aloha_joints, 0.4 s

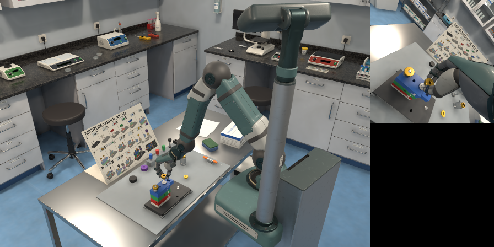R joints -13 35 130 -22 0, 512 120 160, 0 0 -100, 97 23 0, 19, tips 16 31 124, 24 64 125, 6 65 125. Torso joints 840. Base. Camera -471 875 1125, 65 -58 -49, -67 -74 0
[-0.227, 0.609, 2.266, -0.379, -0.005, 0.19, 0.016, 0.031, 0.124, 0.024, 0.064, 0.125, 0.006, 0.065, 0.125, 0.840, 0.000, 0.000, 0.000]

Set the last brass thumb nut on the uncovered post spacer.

[-0.226, 0.640, 2.264, -0.413, -0.008, 0.04, 0.016, 0.051, 0.118, 0.022, 0.056, 0.123, 0.006, 0.054, 0.121, 0.840, 0.000, 0.000, 0.000]
